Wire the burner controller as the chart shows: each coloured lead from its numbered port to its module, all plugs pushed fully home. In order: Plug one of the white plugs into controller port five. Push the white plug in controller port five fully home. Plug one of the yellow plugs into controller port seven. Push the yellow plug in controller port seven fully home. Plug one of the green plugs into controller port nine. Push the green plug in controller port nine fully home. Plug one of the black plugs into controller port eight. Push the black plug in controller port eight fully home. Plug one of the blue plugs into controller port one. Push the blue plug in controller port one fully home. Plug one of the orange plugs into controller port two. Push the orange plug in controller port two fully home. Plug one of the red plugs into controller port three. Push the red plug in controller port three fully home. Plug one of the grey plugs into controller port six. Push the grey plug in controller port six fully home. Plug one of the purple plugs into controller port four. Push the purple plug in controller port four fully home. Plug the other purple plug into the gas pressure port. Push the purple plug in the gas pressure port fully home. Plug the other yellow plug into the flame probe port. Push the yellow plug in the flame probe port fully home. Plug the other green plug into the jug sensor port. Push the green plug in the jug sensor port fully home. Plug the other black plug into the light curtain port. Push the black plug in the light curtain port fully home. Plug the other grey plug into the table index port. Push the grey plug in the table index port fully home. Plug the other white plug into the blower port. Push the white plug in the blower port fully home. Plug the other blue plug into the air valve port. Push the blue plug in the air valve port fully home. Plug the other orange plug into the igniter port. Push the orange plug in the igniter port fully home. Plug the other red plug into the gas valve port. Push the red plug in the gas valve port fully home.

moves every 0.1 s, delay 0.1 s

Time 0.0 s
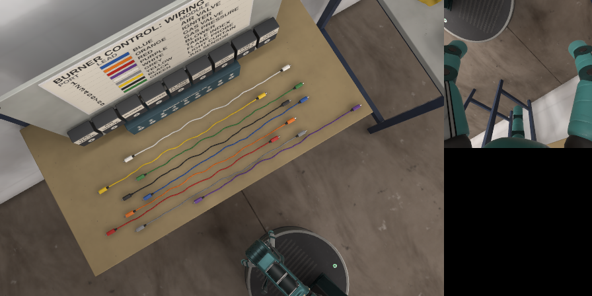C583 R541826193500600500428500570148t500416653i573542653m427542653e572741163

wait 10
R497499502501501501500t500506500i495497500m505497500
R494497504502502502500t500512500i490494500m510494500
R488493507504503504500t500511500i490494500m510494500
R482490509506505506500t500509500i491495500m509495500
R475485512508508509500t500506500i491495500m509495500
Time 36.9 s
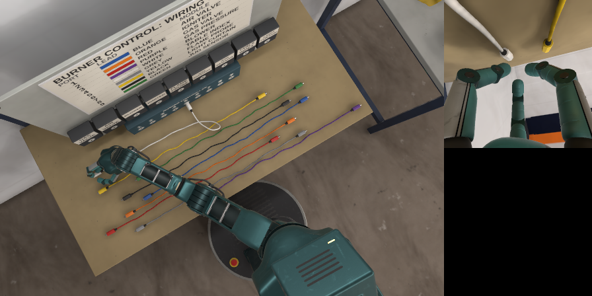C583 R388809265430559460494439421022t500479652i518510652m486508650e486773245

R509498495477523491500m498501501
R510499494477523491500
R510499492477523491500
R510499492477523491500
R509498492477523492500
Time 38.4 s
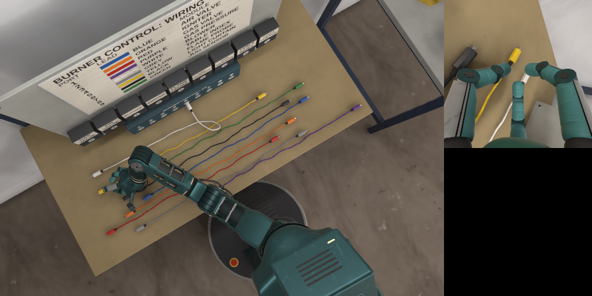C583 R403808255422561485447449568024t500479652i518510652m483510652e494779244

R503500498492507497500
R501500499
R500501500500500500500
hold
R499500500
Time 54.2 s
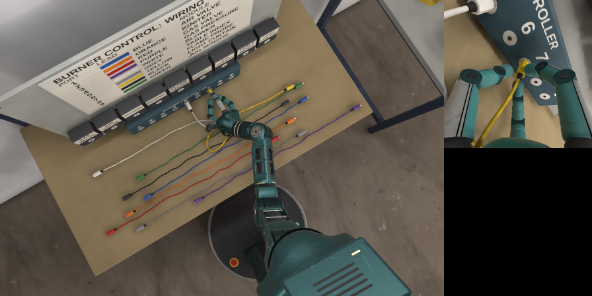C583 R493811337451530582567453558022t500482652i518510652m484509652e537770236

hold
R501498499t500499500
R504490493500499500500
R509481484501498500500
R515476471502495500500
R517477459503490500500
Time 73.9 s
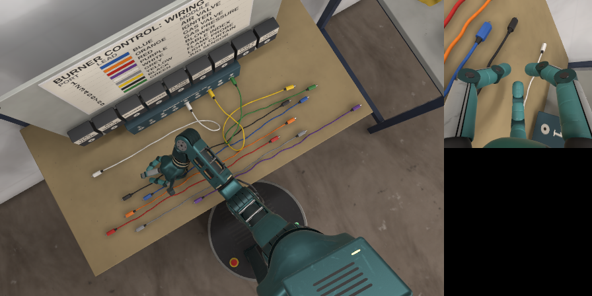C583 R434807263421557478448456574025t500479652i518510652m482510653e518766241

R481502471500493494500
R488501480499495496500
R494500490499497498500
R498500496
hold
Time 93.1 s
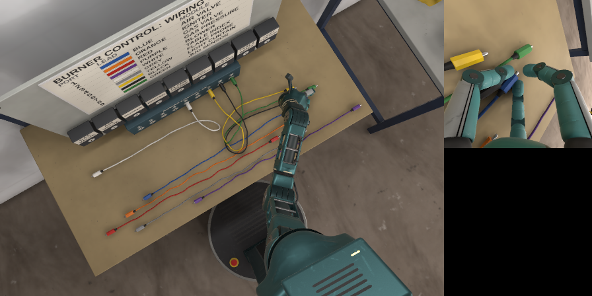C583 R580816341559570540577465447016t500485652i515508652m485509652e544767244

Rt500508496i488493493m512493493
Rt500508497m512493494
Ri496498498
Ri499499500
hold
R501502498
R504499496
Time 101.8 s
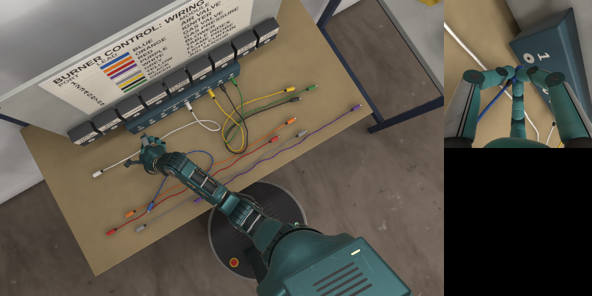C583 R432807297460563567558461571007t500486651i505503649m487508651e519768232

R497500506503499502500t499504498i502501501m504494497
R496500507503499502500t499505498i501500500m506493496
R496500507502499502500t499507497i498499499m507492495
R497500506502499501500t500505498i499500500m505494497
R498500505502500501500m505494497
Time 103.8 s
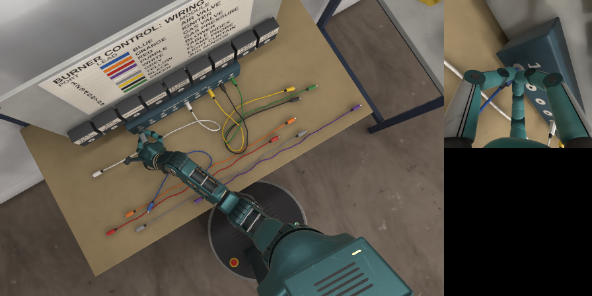C583 R429807303455551573561457567000t500489650i501501646m489506650e518768233

R499501501t500503498i501500500m507496496
R500501500t500496501i510506504m499501500
R500501499503500502500t500490503i517510506m493504503
R500502498506500503500t500490503m491505503
R501502498507500504500t500491503
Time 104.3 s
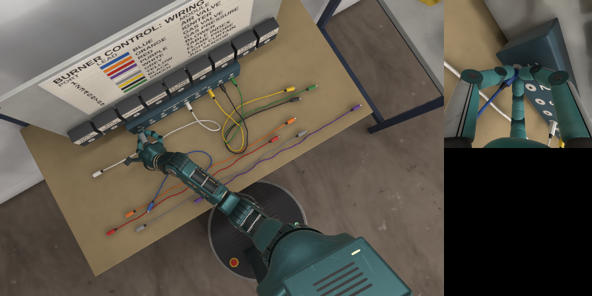C583 R429807303455548575562456566015t500482652i512507651m486508651e519768233

R501501498507500504500t500497501
R502503497507500504500m499500500
R503505496506501504500t500501499
R503506495505501503500
R503506495504500503500
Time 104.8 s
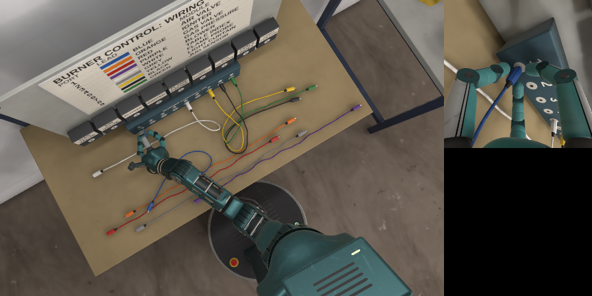C583 R430809302452536580565454560027t500478653i518511652m481511653e522769229

R502504497503499502500
R501501499
R500500500
hold
Rt500502500i498499500m502499500
R499502500t500505500i496498500m504497500
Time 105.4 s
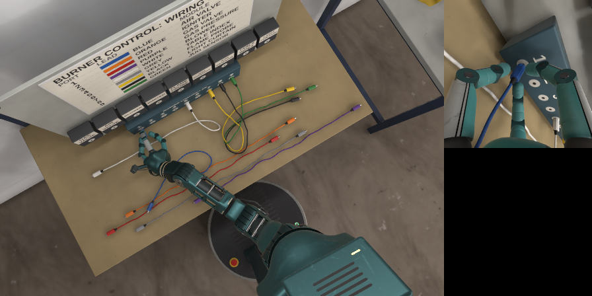C583 R430810300451533581566453559027t500478652i518511652m481511652e524770228

R499504500
Rt500505500i496498500m505497500
R500501500t500505500i496498500m505497500
Rt500505500i501500500m505497500
Rt500505500m505497500
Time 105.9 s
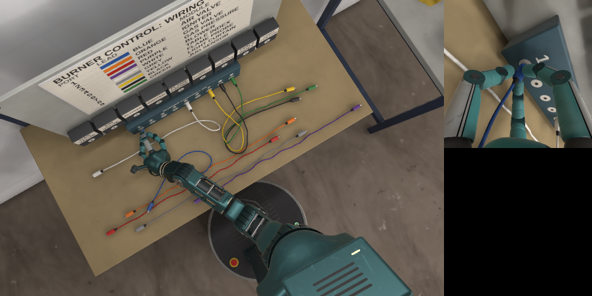C583 R430811300451532581566453559014t500485652i514508653m487508653e523769228

Rt500504498i492495496m507496496
Rt500511494i481489490m515491490
Rt500515490i475486484m521488484
Ri477487486m520489486
Rt500515491i476486484m521489485
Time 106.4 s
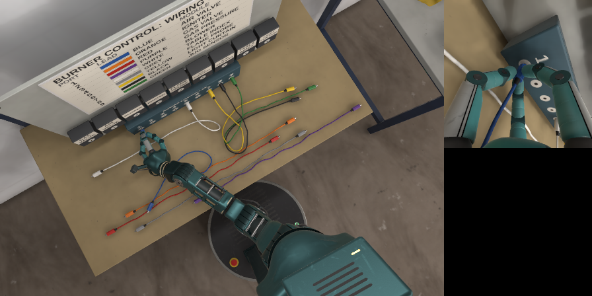C583 R430811301451532581566453559009t500489651i513508652m490506652e523769228

Rt500517490i473485482m523487483
Rt500520487i470483477m527485479
R500501501497499498500m527486479
R499500503496497497500t500520488m527486479
R498500505i471483479m527486479
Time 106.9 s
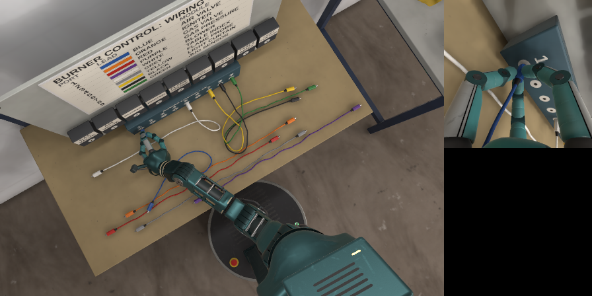C583 R430810301451534580565453560008t500489651i513508652m490506651e523769228

R497501506498499499500m527486480
R495502508m527486480
R494502510m527487480
R494502511m527487480
R493502512m527487480
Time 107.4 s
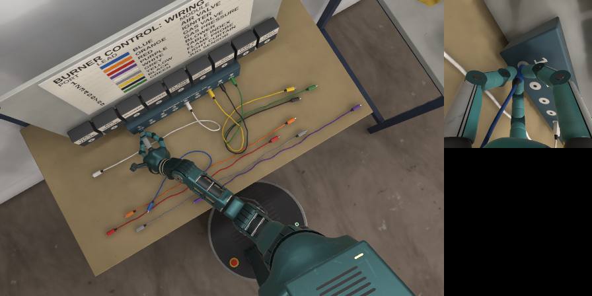C583 R430810302450536578563453562008t500489651i513508651m490506651e522769230

Rm527487480
R495502508
R498502503
R501502498
R502502497
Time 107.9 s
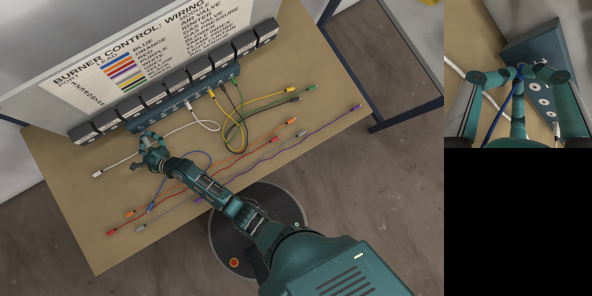C583 R429810302450536579563453562008t500489651i513508652m490506651e522769230

hold
hold
hold
R501502498t500510494i484491491m514492491
R502502497t500499500i499500500m501500500
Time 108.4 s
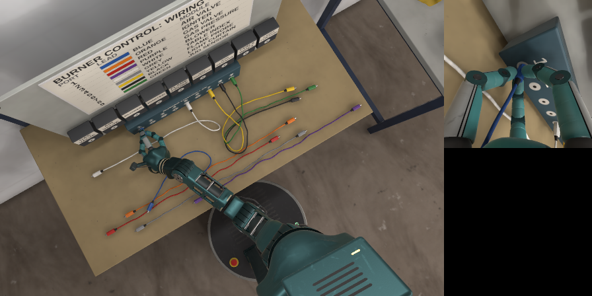C583 R429810302450536579563453562008t500489651i513508652m490506651e522769230

R502502496i501500500m499500500
R502502496t500499500i501500500m499501500
R502500496t500499500i500500499m499501499
R503500496t500497500i500500499m498501500
Rt500495500i502501499m495503500
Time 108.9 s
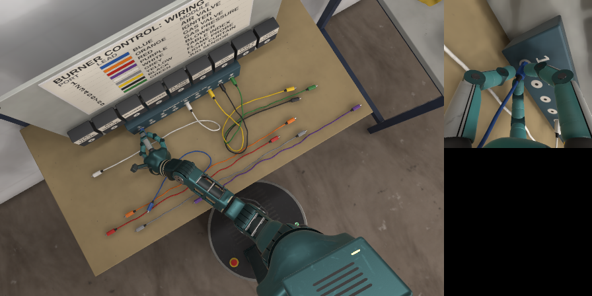C583 R430811300450537578563454562014t500487651i516510653m488507652e523769229

Rt500494501i503502500
hold
Ri501500500m498501501
R501498499t500499500i499499500
R505490492t500499500m499501500
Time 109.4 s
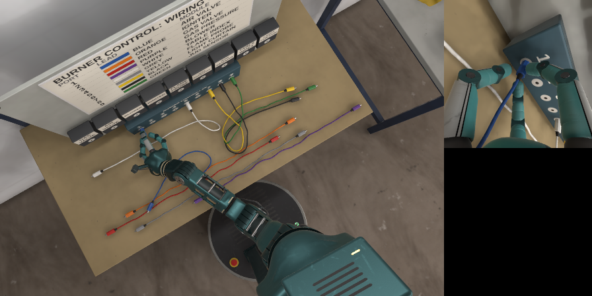C583 R431811300450537578563454562024t500480652i519511652m483510652e524770228

R511481484498501500500
R523476475495505499500
R535476470493509499500
R549477470491514500500
R558477475489519500500
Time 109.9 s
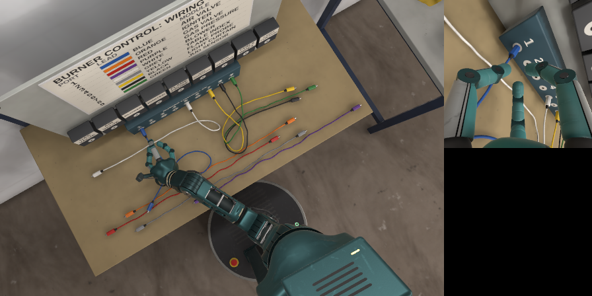C583 R442801289457543579568458560024t500480652i518510652m482510652e533771221

R565480485489523500500
R567483497489526500500
R567491512489528498500
R565498524489528496500
R563506532490527495500
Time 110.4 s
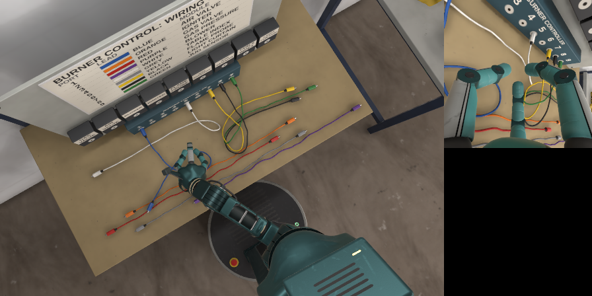C583 R476793287491560580588467535024t500479652i518510652m482510652e549770211

R562509534491527496500
R564511530494528497500
R567511523497529497500
R569510517501529497500
R569510515503530497500
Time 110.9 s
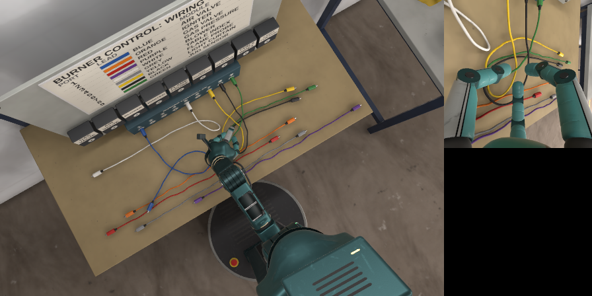C583 R510798301531568567593464494024t500479652i518510652m482510652e545770209

R568513515503530497500
R565515517502528497500
R557516516501524497500
R548515514501520498500
R536513510502515499500
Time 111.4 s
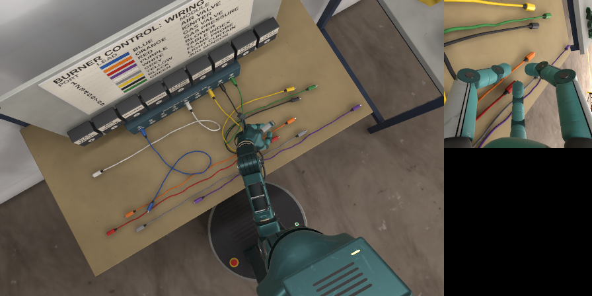C583 R543805308561564547578461452024t500479652i518510652m482510652e541771209

R524510507502510499500
R512507503501505499500
hold
hold
hold
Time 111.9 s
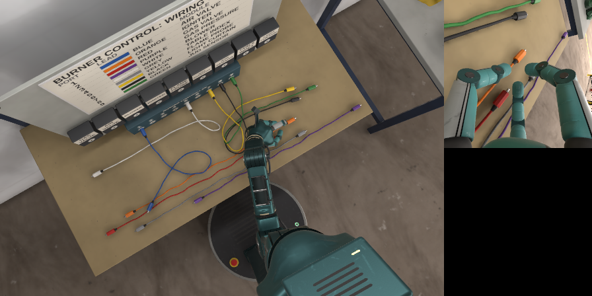C583 R552808310567563540571461441024t500479652i518510652m482510652e539771212

R510503506
R521507512
R526512515500501500500
R524516514
R516517510
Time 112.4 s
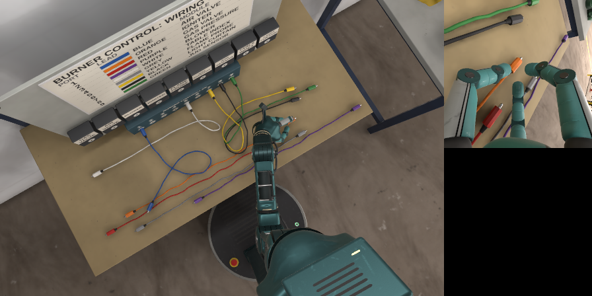C583 R560812315567563539571461441024t500479652i518510652m482510652e538771215

R509516505
R503510502
hold
Rm498501501
Rt500497502
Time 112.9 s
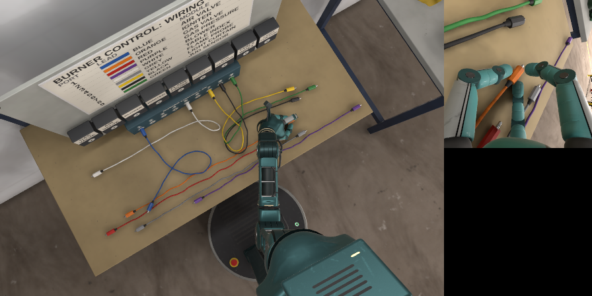C583 R563816317567562540571462441022t500481651i518510652m483510651e538771218

Rt500499501i498499500m500500501
Rt500502501i496498500m502499501
Rt500503501
Rt500503501i496498500m503498501
Rt500499500i498499499m501499500
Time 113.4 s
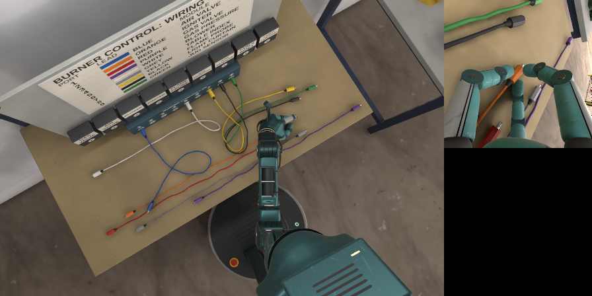C583 R563816317567562540571462441016t500485652i515508652m485508652e538771218

Rt500503498i494496497m506497497
Rt500507496i490494494m511494494
Rt500508496i489494494m511493493
Rt500509496m512493493
Rm511493494
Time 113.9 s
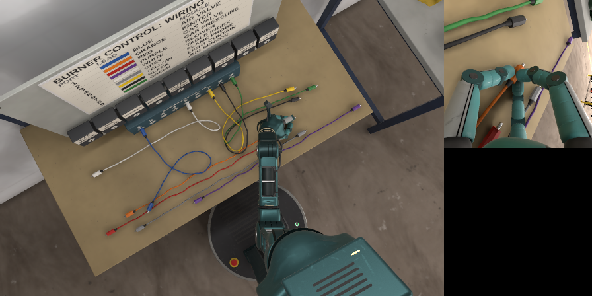C583 R563816317567562540571462441007t500486651i505503647m487507651e538771218

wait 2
R498494498499500500500
R495484498498500499500
R488472496497499498500t500507497i499499500m509494495
R479464492495499497500t500505498i502501501m507495496
R473457484494501497500t500506498i501500501m508495496
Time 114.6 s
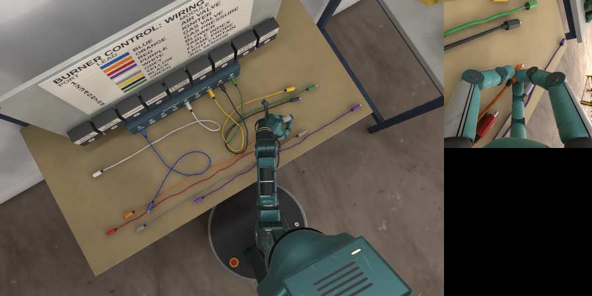C583 R560809316568563539571459443006t500485651i504502647m487507651e538771218

R469454477493502496500t500507497i500499500m509494495
R468456469492504496500t500509496i497498498m510493494
R468462463492507495500m511493494
R465470460492509493500i497498498m511493494
R459478461492509491500m511493494
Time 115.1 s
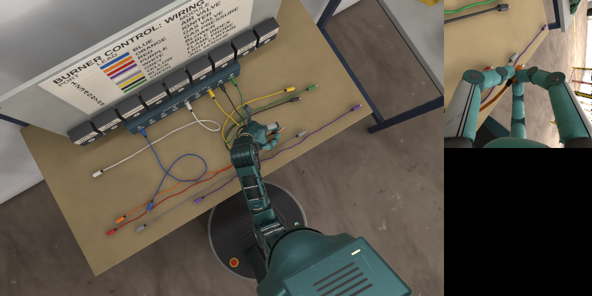C583 R544787301574561527564447445006t500486652i504502647m487507651e537771221

R450491469492507487500m511493494
R442503480494503483500
R437511490495497481500
R436512497496492483500
R437510499495489488500
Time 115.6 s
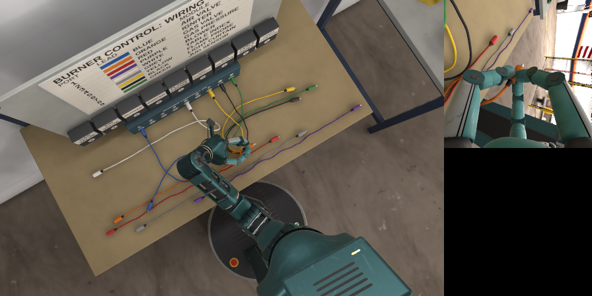C583 R517786289589541519545427449006t500486652i504502647m487507651e525770229

R438506498493486493500i499499499m511492494
R438503494491483499500i499499499m511492494
R441501489489481503500i499499499m511492494
R453499484490479508500i498499499m511492493
R467498480492478512500m511492493
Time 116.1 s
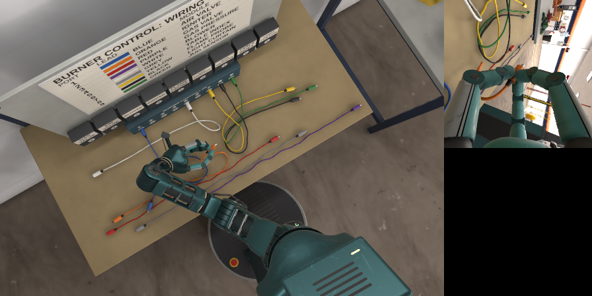C583 R486788286584539539550418473006t500486652i504502647m487507651e507764233

R483498480494478515500m510492493
R494498483496478515500m510492493
R499498489497477514500t500509495m510492494
R499499495497476512500t500508496i500499500m509492495
R493501501497475510500t500507497i501500501m507493496
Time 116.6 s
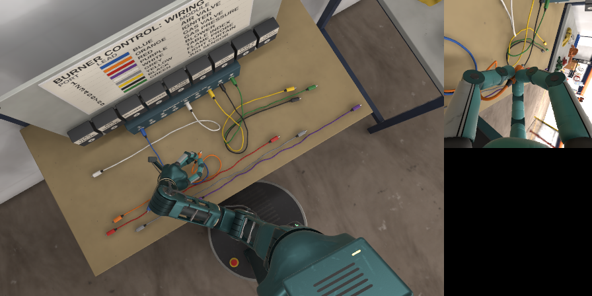C583 R478787278550560562573432506006t500486651i504502647m487507651e517768225

R487505505498475508500t500506497i503501501m506494496
R479509509498474507500i502501501m506493496
R474513512498474506500i501500501m506493496
R468517516497474506500t500505498i501500501m505494497
R465520519497474507500t500506497i499500499m506494496
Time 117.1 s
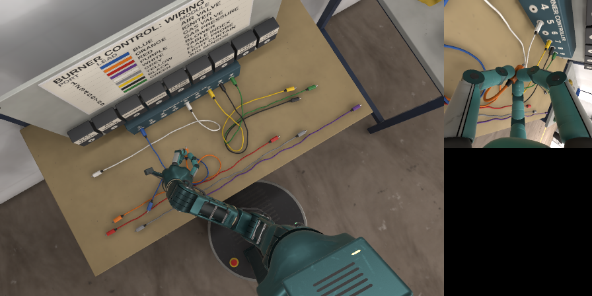C583 R467792283510567574570443542008t500486651i506503648m487508651e528771223

R461523525498475511500t500507497i498499499m508493496
R461525529499477513500t500508496i497498498m509492495
R466523533500482515500t500509496i496498498m510491494
R472519534500487514500m510491494
R481515529501492510500m510491494
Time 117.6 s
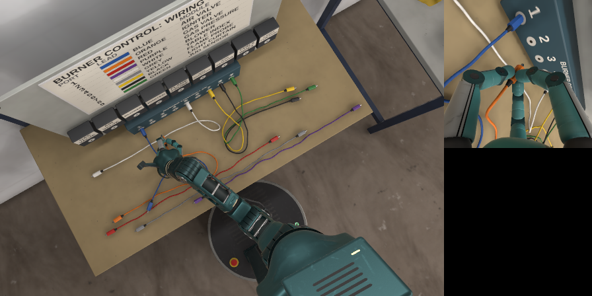C583 R447803296469566568559457568006t500486651i504502647m487507651e526770227

R488512522501496506500i498499499m510491494
R495507511m510491494
R499503504t500506497i502501501m506493496
R500500500m506493496
Rm506493496
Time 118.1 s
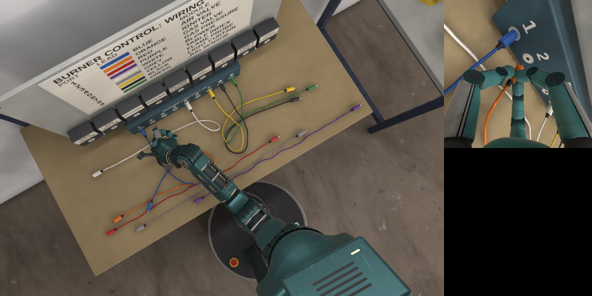C583 R443807304460563567558461571006t500485652i504502647m487508652e523769232

Rt500504498i504502502m503496498
Rm504495498
R498500503500501501500i502501501m504495497
R497500505501501501500m505495497
R496500506501501501500t500505498i499500500m505495497
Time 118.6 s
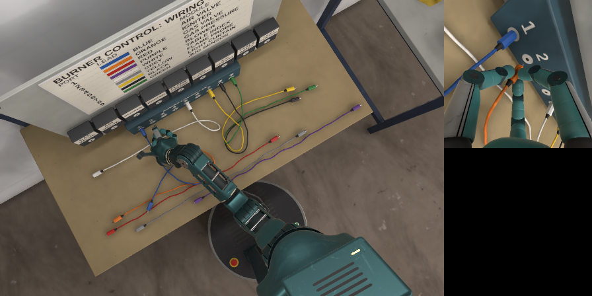C583 R442807304460562567559461571009t500485652i508504649m487508652e523769232

R496500506501501500500m505495497
R497500506501501501500m505495497
R498501504502500501500m505495497
R499501502504500502500m505495497
R499501502506500503500m505495498
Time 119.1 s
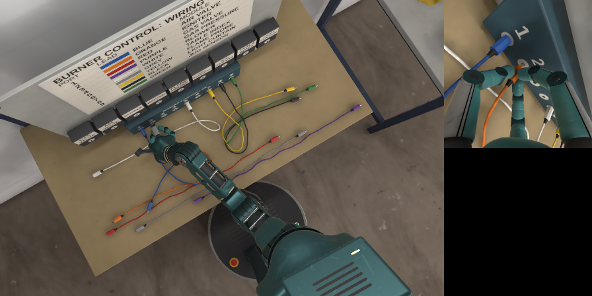C583 R440807307460560569560460569009t500485652i507504649m487508652e522768234

R499501501506499504500m505495498
R499501502506499504500t500506497i499500499m505494497
Ri498499498m507493495
R498500503502500501500t500508496i496498497m509492494
R498500503t500508496i495497498m510491494
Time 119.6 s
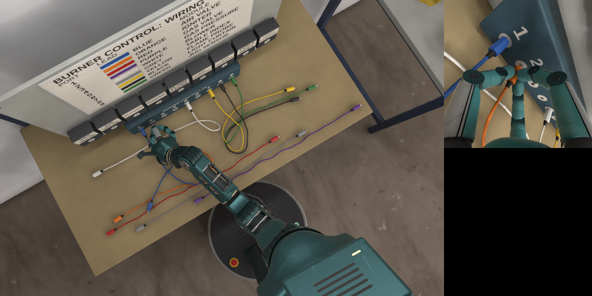C583 R440807308457552574562458566008t500486651i506503648m487508651e524769231

R497500504t500510495i495497497m511490493
R497500505t500511495i495497497m512489492
R497500506m512489492
R497500506m512489493
Rm512489492
